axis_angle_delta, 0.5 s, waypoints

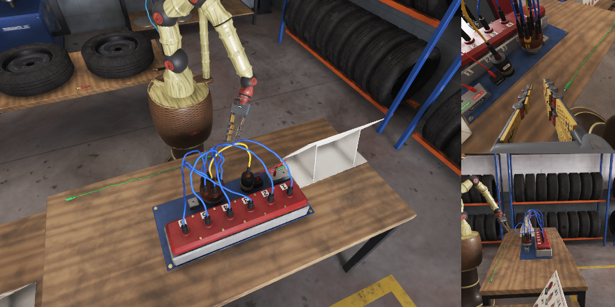R 488 98 146, 43 -53 -73, -79 -61 -2, 26. Base. Camera 1281 -344 1059, -58 32 -75, 46 89 1

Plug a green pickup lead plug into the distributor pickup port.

position: 0.0 0.1 0.0; rotation: -0.84 -0.51 0.19 0.4
base: -5.3 -9.9 0.0
